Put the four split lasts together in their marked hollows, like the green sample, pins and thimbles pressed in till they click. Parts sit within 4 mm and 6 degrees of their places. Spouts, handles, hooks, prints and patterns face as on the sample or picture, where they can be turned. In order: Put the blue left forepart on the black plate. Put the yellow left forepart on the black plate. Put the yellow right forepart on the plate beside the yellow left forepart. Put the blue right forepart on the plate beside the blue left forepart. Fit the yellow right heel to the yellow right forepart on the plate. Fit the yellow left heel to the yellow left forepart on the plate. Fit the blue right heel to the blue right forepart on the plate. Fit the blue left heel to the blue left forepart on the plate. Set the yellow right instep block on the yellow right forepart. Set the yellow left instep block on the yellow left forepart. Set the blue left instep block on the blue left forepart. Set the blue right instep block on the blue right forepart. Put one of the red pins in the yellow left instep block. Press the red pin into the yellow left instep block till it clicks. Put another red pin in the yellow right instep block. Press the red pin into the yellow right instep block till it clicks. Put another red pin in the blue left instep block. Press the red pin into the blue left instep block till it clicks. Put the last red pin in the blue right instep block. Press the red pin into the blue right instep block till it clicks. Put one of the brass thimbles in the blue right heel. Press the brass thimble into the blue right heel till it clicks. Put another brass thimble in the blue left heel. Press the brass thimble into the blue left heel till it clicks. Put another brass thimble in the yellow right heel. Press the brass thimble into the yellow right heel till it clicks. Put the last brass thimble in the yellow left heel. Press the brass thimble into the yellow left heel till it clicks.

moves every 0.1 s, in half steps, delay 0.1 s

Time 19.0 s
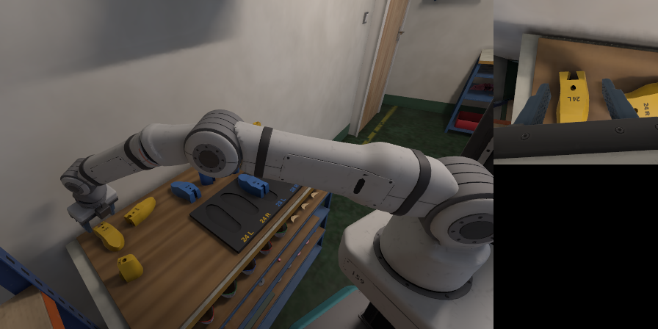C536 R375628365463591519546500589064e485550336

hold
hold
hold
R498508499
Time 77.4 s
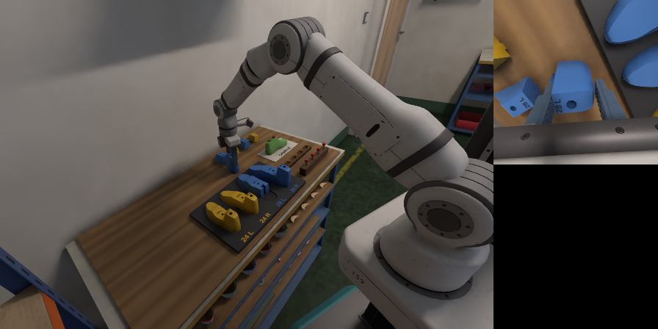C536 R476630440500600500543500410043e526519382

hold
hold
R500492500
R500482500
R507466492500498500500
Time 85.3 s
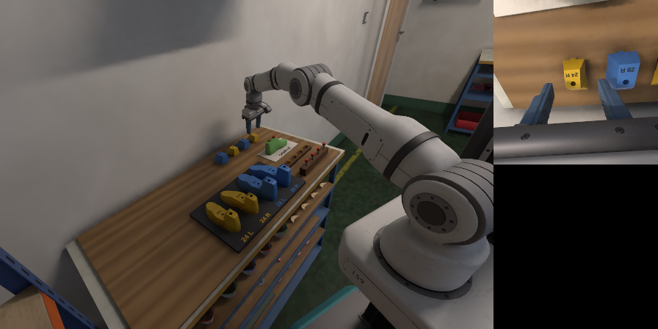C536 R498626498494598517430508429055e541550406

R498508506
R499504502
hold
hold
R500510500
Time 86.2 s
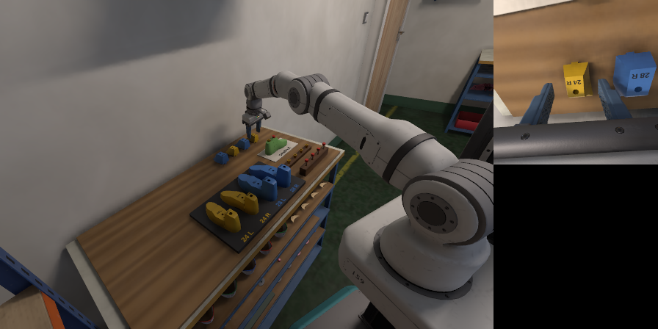C536 R498634499494598518429508430055e540556407

R500522500
R500510500
hold
R500500500
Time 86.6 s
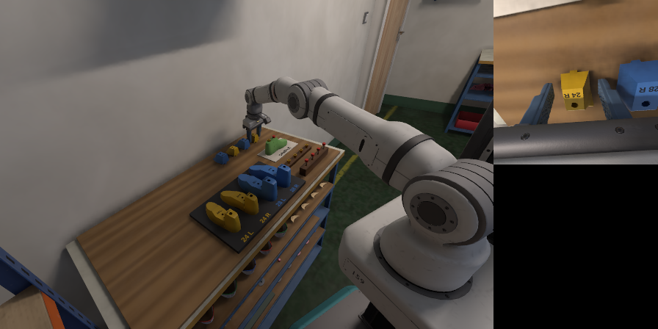C536 R498637499494598518429509430055e540558407

hold
R500500500500502500464
hold
hold
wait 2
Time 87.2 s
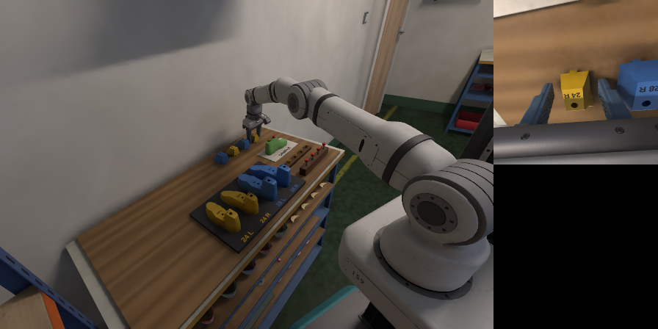C536 R498637499494598518429509431055e540558407

hold
hold
hold
hold
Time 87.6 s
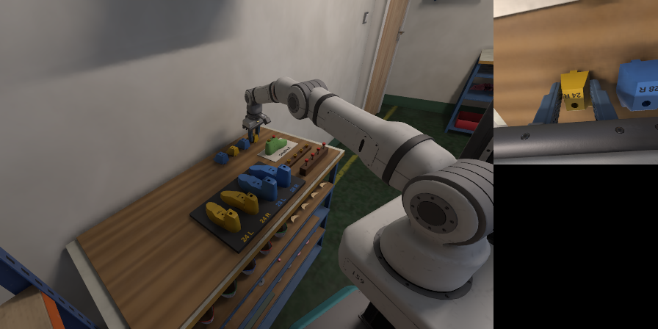C536 R498637499494598518429509431034e540558407

hold
R500496500
R500488500
R499474497
R497456482
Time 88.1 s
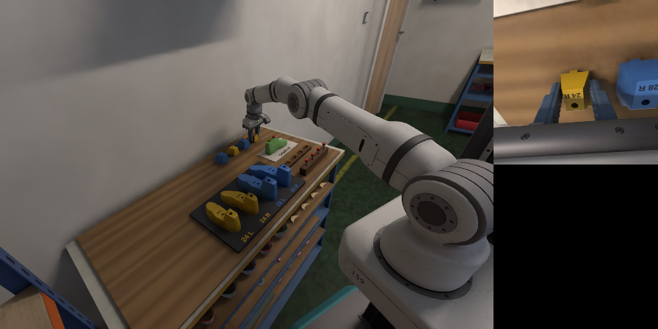C536 R498636499494598518429509431034e540556407

R494442460
R489438429
R487444403
R486454388498498499500
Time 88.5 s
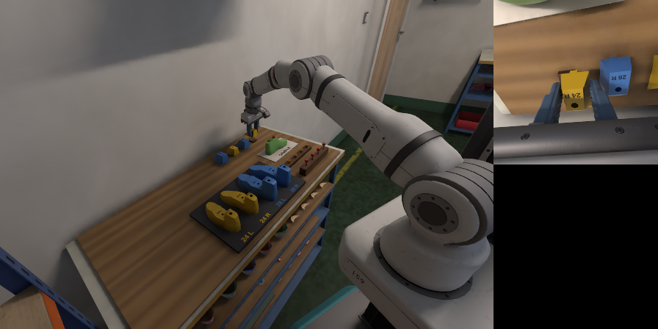C536 R497624488494598519429509430034e540530398

R484464381
R485472379
R485478377
R485482377
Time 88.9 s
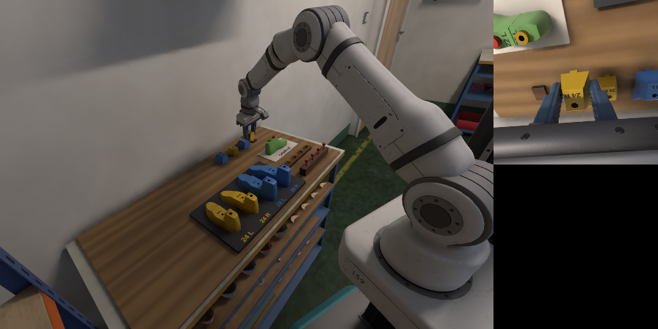C536 R494617463494598519429509430034e539509384

R483484379
R483486379
R483488377
R483492377498498499500
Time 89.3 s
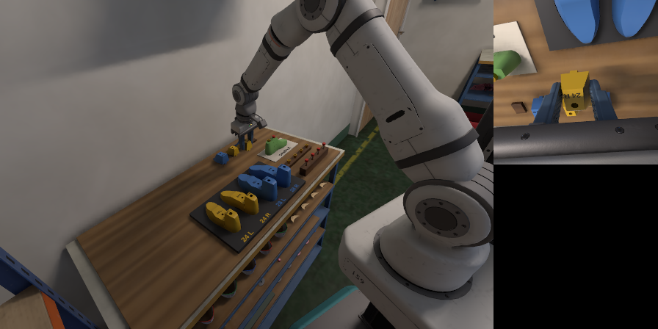C536 R490614437494598519429509430034e539496369

R483496379
R483500379
R484504381
R487508393
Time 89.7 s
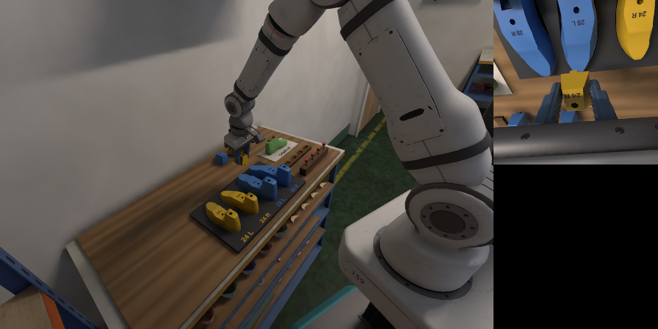C536 R487613411494598518430509429034e538489355

R487514405
R491520425
R493522445
R495520469
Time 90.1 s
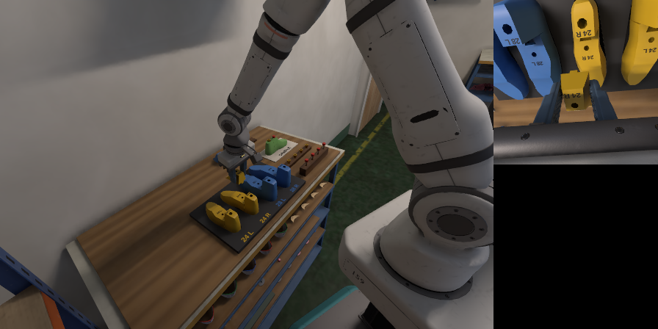C536 R485617392494598518430509429034e535487348

R498518487
R499510496
hold
hold
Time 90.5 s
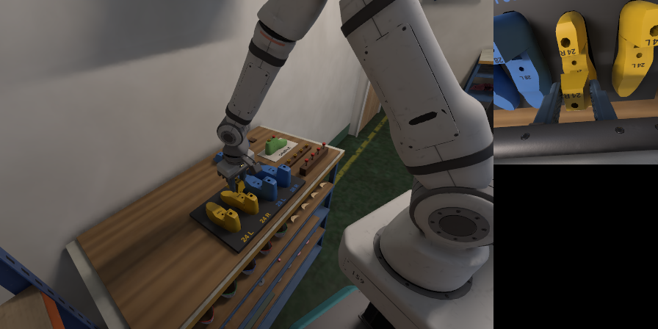C536 R484620389494598518430508429034e534488348

hold
R505504497
R513510494
R516518490
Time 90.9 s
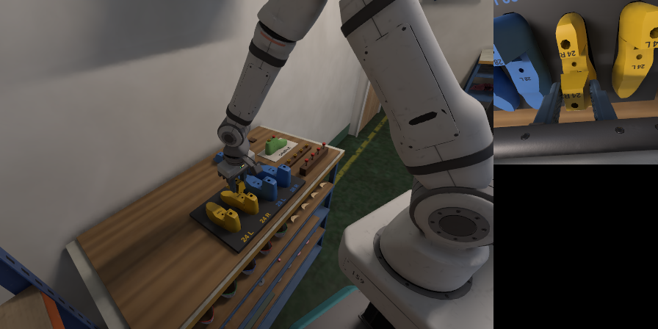C536 R485621388494598518430508429034e534488348

R516524488
R511526491
R508524494
R504516499
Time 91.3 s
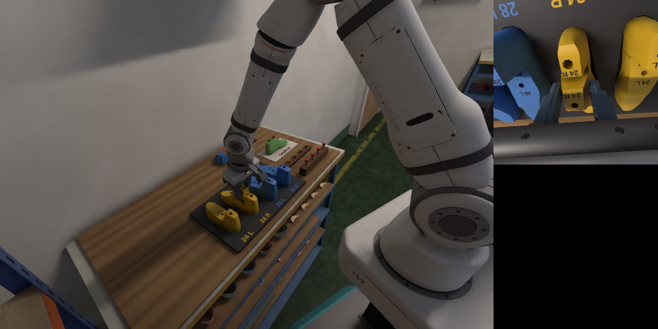C536 R488626386494598518430508429034e532490350

R502510501
R500508500
R500508500
R500508500
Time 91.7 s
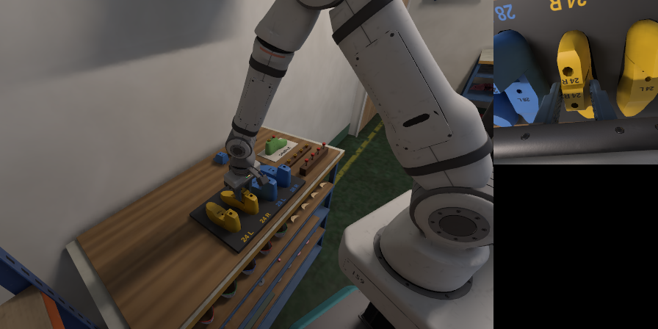C536 R488628386494598518430508429034e530491351

R500508500
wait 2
R500500500
hold
R500500500500500500521
hold
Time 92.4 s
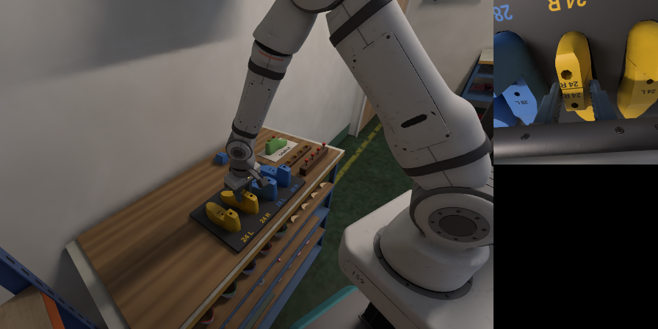C536 R488629386494598518430508429034e530492351

R500498500
hold
R500496500
R500490500
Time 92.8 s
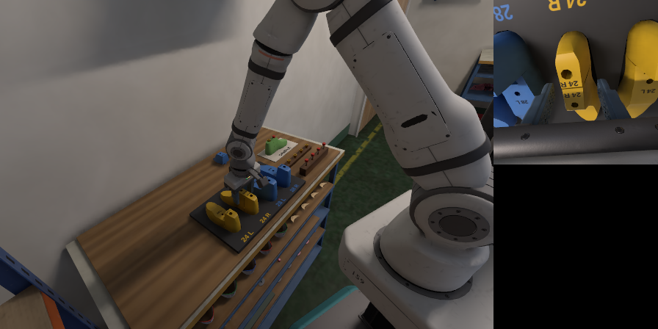C536 R488629386494598518430508429055e530491351

R500480500
R499462504
R498450512
R494448538498498499500
